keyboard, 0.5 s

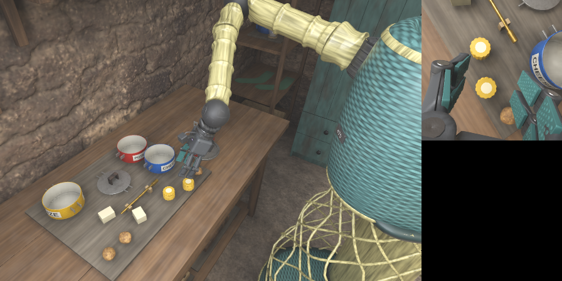R -62 697 709, -42 90 -9, -19 1 98, 67. Base. Camera 824, 3 63 77, 100 -4 0

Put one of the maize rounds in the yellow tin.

> d1 f13 w1
